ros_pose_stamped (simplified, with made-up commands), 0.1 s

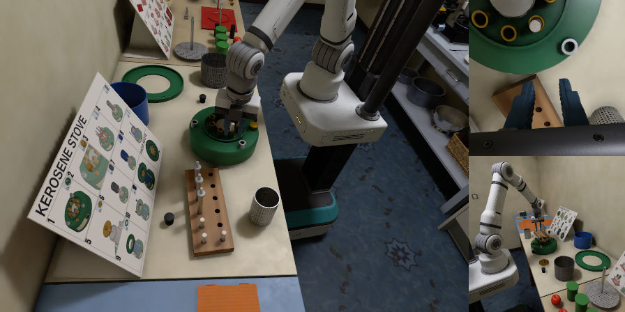R 469 259 147, 0 0 -100, -93 38 0, 26. Base. Camera 683 846 722, -25 -63 -73, -96 23 13
pose: {position: {x: 0.4688, y: 0.2592, z: 0.1474}, orientation: {x: -0.558, y: 0.830, z: 0.002, w: 0.001}}
gripper: {position: 0.0259}
base: {forward: 0.0000, left: 0.0000, turn_left: 0.000}

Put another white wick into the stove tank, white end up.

pose: {position: {x: 0.4876, y: 0.3250, z: 0.1445}, orientation: {x: -0.508, y: 0.862, z: 0.002, w: 0.001}}
